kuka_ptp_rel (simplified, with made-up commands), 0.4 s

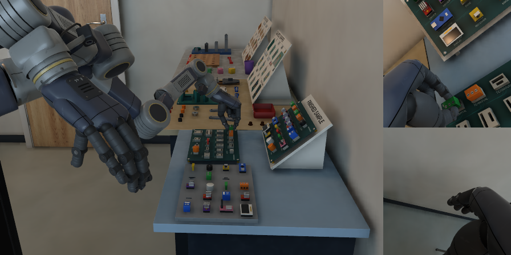R joints -46 100 52 127 -88 -97 -62, 369 -291 1099, 0 0 -100, 94 -34 0, 96, tips 15 -12 123, 21 106 124, 4 106 125, -13 107 122, -28 104 102. L joints 14 51 56 71 -5 -82 -63, 531 520 837, 6 3 -100, -100 -6 -6, 2, tips 16 -35 124, 16 -58 125, 6 -45 63, -10 -43 56, -22 -42 50. Torso joints 541. Base. Camera 546 -759 1355, -11 92 -38, 99 11 -3

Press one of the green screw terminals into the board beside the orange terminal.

R: PTP_REL {A1 0.00, A2 -0.01, A3 0.02, A4 -0.05, A5 0.01, A6 0.01, A7 0.05}
L: PTP_REL {A1 0.08, A2 -0.18, A3 0.04, A4 -0.43, A5 0.15, A6 0.48, A7 -0.10}
L: GRIP(0.0)
L: SET_thumb({thumb_x 1.5, thumb_y -13.2, thumb_z -7.9})
L: SET_index({index_x 2.9, index_y 13.6, index_z -8.9})
